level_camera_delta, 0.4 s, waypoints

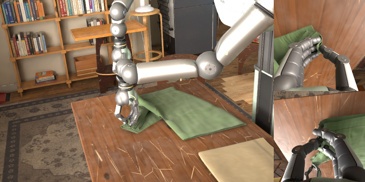R -114 598 1514, 0 100 0, 96 0 28, 0, tips 0 0 140, 23 -6 140, 0 16 148, -23 -3 141. L -94 686 1228, -5 100 -2, -92 -6 -38, 0, tips 0 7 143, 23 -6 145, 0 -11 147, -23 -7 145. Base. Camera 1509, -3 41 91, 100 8 0

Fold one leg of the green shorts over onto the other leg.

R500500500500500500500t500517488i500500500m500477491r500497499 L500500499500500500499t500496498i500500499m500506498r500500500 B500500500
